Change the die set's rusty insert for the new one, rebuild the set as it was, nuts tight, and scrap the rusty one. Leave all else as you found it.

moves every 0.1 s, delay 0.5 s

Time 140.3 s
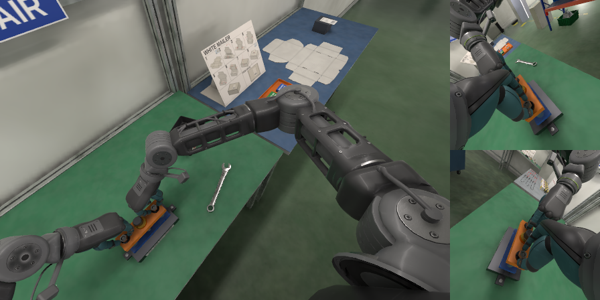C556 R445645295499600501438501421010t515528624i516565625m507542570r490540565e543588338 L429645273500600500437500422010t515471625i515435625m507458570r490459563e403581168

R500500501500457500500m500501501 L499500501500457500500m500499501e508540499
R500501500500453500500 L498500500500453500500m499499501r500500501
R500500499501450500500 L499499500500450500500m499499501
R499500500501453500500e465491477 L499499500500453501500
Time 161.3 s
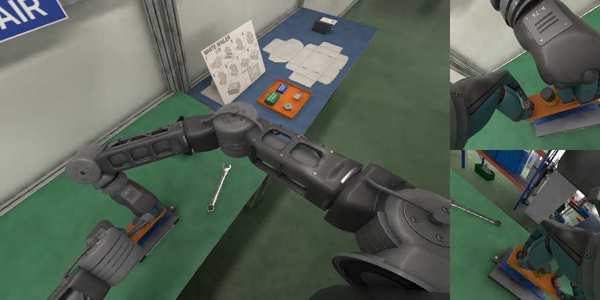C556 R445646295500600500584500446010t515529625i515565625m507543574r490540566e507585319 L428646273500600500589500455011t515472625i516435626m507456574r490460566e408593180

R500500499500521500500t500499499i501495500e511500510 L500501500500521500500t501495499i501504499
R500501499501533500500t500502499i500499500 L500501500500533500500t501488496i502510496m500500498r500499499
R500501500501544501500t501510498i501495498r500500499 L501501500500544500500t501482494i503515493m500500497r500500497e493484467
R500501500500550501500t502517496i502489496m500500497r500500497 L500501500500550500500t501480493i503518493
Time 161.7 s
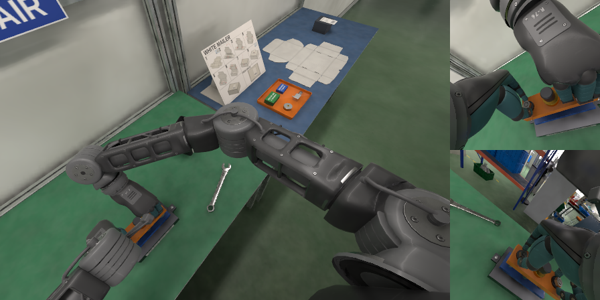C556 R445646295500600501583500444007t515531625i515563625m507543574r490540566e508585320 L429646273500600500588500453007t515469625i516439626m507456574r490460566e408593179

R500500501499548501500t503521494i502484494e540504524 L500500500500549500500m500500497r500500497e495479476
R500500500499543500500t503519494m500500497r500500497 L500500500500544499500t500482494m500500497r500500497
R500500500500540500500m500500497r500500497 L500501500500540499500m500500497e497480495
R500501499500537501500m500500497 L500501500501537499500m500500497r500500497e497475503
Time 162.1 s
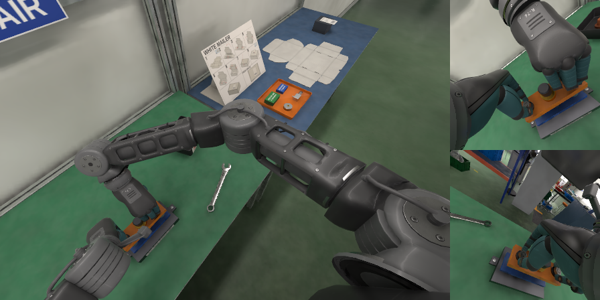C556 R445646295500600501557501418006t514531624i516561626m507543574r490540566e516586326 L429646273500600500566500425005t516468625i516441626m507456573r490460565e405589169

R500501499500535501500t504518494m500500497r500500497 L500500500501535500500
R500501500499535500500 L500500500500535500500m500500497r500499497
R500501500499536500500m500500497r500501497e524491509 L500500500500536500500
R500501500500537500500 L500500500500537500500t499482494m500500497r500499498
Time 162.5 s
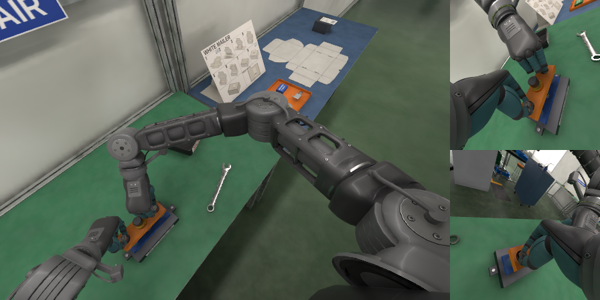C556 R445646295500600501494501400003t514533624i516560625m507544571r490540563e531587334 L429646273500600499504499400004t516468624i516441626m507456569r490460561e403581163

R500501500501538500500 L500500500500538500500e502510522
R500501499500538500500m500500497r500501498e514499503 L500500500499539500500m500499498r500499499
R500501499500538500500e512517499 L500500500499539500500
R500501500500540500500e511533495 L500500500499540500500
